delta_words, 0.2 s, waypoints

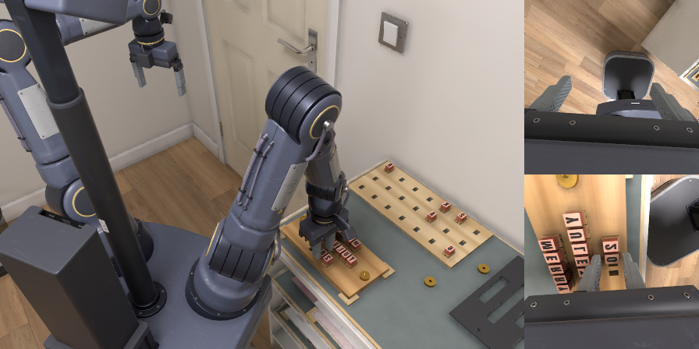R 97 922 709, 1 100 0, -81 1 -59, 29. L -293 652 1040, 0 100 0, 91 0 -41, 110. Base. Camera 984, -4 68 73, 100 5 0

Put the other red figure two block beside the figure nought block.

R right 25 up 19 away 7 tipaway 0 L left 1 near 1 tipaway 0 B500500500
